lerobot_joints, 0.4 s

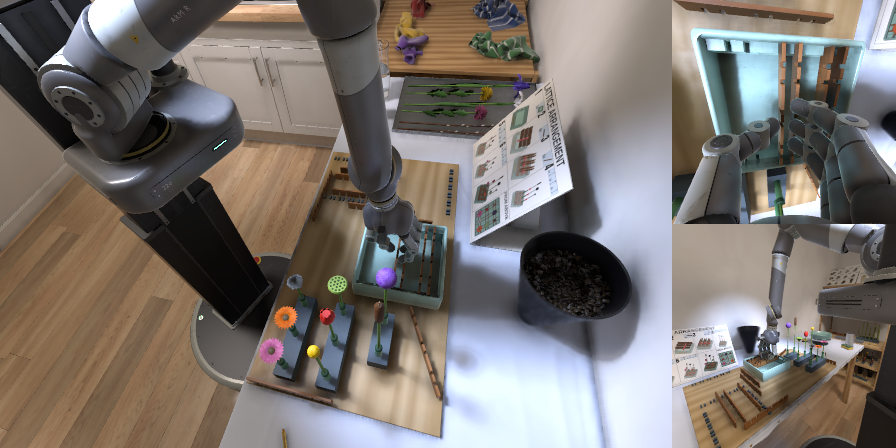R joints -32 56 2 116 43 -5 -29, 474 263 105, 18 8 -98, 91 36 20, 11, tips 0 -18 175, 30 16 178, 0 17 178, -30 17 177. Torso joints 928. Base. Camera 682 -148 835, -42 42 -80, 79 60 -10
{"j1.pos": -31.8, "j2.pos": 55.6, "j3.pos": 1.7, "j4.pos": 116.4, "j5.pos": 43.0, "j6.pos": -5.2, "j7.pos": -29.3, "grip.pos": 7, "thumb_x.pos": 0.0, "thumb_y.pos": -17.9, "thumb_z.pos": 175.3, "index_x.pos": 30.3, "index_y.pos": 16.5, "index_z.pos": 177.8, "middle_x.pos": 0.0, "middle_y.pos": 16.6, "middle_z.pos": 177.8, "ring_x.pos": -30.3, "ring_y.pos": 17.1, "ring_z.pos": 177.4, "t1.pos": 927.8, "forward.pos": 0.0, "left.pos": 0.0, "turn_left.pos": 0.0}

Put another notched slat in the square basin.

{"j1.pos": -46.8, "j2.pos": 54.9, "j3.pos": -16.9, "j4.pos": 111.1, "j5.pos": 51.6, "j6.pos": 11.7, "j7.pos": -17.2, "grip.pos": 8, "thumb_x.pos": 0.0, "thumb_y.pos": -18.1, "thumb_z.pos": 175.2, "index_x.pos": 30.3, "index_y.pos": 16.6, "index_z.pos": 178.0, "middle_x.pos": 0.0, "middle_y.pos": 16.4, "middle_z.pos": 178.1, "ring_x.pos": -30.3, "ring_y.pos": 17.1, "ring_z.pos": 177.8, "t1.pos": 927.7, "forward.pos": 0.1, "left.pos": 0.0, "turn_left.pos": 0.0}
